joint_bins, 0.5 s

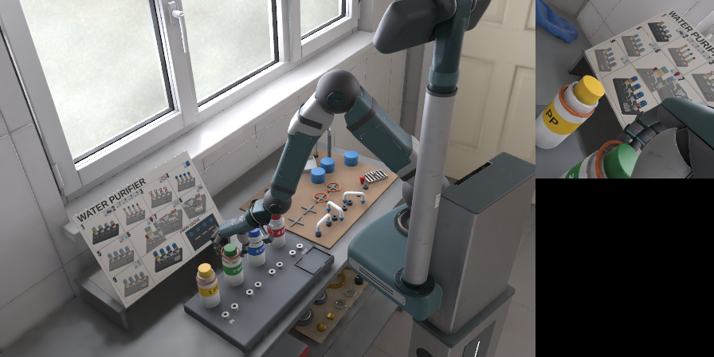R joints -42 34 127 -27 -4, 436 359 152, 15 8 -98, 69 70 17, 51, tips 15 14 124, 21 80 125, 4 79 126. Torso joints 695. Base. Camera -541 889 1166, 67 -47 -57, -61 -79 -6

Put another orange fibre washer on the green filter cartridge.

128 136 106 175 128 96 128 128 128 128 128 128 128 128 128 128 128 128 128
